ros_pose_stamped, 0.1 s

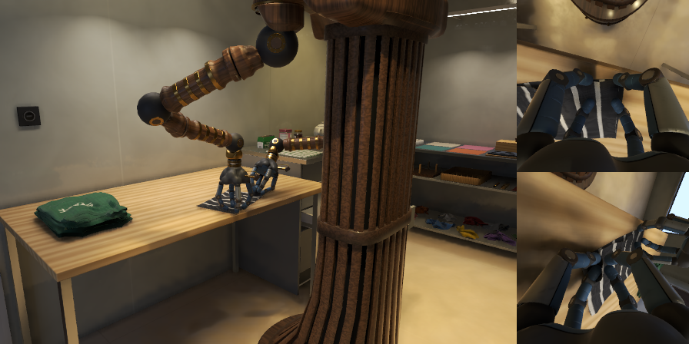R 525 -128 834, -19 69 -70, 55 66 50, 16, tips 0 -19 177, 17 0 176, 0 17 177, -17 -1 176. L 458 85 819, 0 0 -100, -87 50 0, 58, tips 0 39 179, 38 0 179, 0 -38 178, -38 0 178. Base. Camera -679 1101 1319, 68 -70 -22, -71 -70 0
right_pose: {position: {x: 0.5254, y: -0.1279, z: 0.8339}, orientation: {x: -0.237, y: -0.890, z: -0.336, w: 0.196}}
right_gripper: {position: 0.0162}
right_thumb: {thumb_x: 0.0000, thumb_y: -0.0190, thumb_z: 0.1774}
right_index: {index_x: 0.0170, index_y: 0.0003, index_z: 0.1763}
right_middle: {middle_x: 0.0002, middle_y: 0.0167, middle_z: 0.1769}
right_ring: {ring_x: -0.0168, ring_y: -0.0007, ring_z: 0.1765}
left_pose: {position: {x: 0.4579, y: 0.0854, z: 0.8191}, orientation: {x: -0.501, y: 0.866, z: 0.000, w: 0.001}}
left_gripper: {position: 0.0576}
left_thumb: {thumb_x: 0.0000, thumb_y: 0.0389, thumb_z: 0.1787}
left_index: {index_x: 0.0382, index_y: -0.0003, index_z: 0.1785}
left_middle: {middle_x: -0.0001, middle_y: -0.0383, middle_z: 0.1785}
left_ring: {ring_x: -0.0378, ring_y: 0.0002, ring_z: 0.1782}
base: {forward: 0.0000, left: 0.0000, turn_left: 0.000}

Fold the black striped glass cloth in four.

right_pose: {position: {x: 0.5253, y: -0.1286, z: 0.8355}, orientation: {x: -0.237, y: -0.890, z: -0.336, w: 0.196}}
right_gripper: {position: 0.0348}
right_thumb: {thumb_x: 0.0000, thumb_y: -0.0280, thumb_z: 0.1794}
right_index: {index_x: 0.0290, index_y: 0.0003, index_z: 0.1793}
right_middle: {middle_x: 0.0002, middle_y: 0.0287, middle_z: 0.1799}
right_ring: {ring_x: -0.0288, ring_y: 0.0003, ring_z: 0.1795}
left_pose: {position: {x: 0.4576, y: 0.0853, z: 0.8177}, orientation: {x: -0.501, y: 0.866, z: -0.001, w: -0.001}}
left_gripper: {position: 0.0581}
left_thumb: {thumb_x: 0.0000, thumb_y: 0.0391, thumb_z: 0.1786}
left_index: {index_x: 0.0384, index_y: -0.0003, index_z: 0.1785}
left_middle: {middle_x: -0.0001, middle_y: -0.0388, middle_z: 0.1787}
left_ring: {ring_x: -0.0398, ring_y: 0.0002, ring_z: 0.1792}
base: {forward: -0.0001, left: 0.0000, turn_left: 0.000}
